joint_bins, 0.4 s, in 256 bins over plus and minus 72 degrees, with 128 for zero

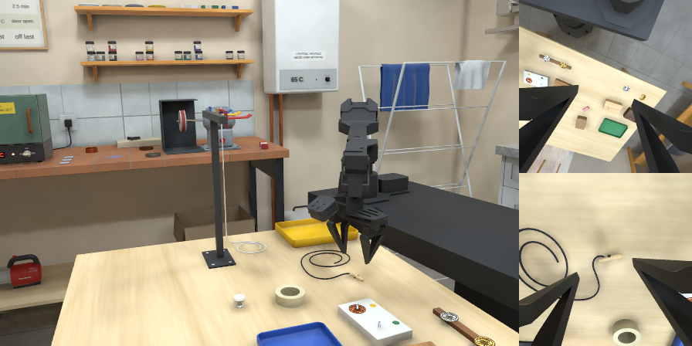R joints 52 50 48 0 83 44, 406 -28 56, -2 -2 -100, -14 99 -1, 66. L joints -1 -22 94 1 105 0, 300 471 352, 7 -1 -100, -1 100 -1, 66. Camera 950 691 423, -40 -89 -21, -91 42 -3

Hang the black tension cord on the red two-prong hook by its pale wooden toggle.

128 128 128 128 126 128 255 128 128 128 128 128 128 255
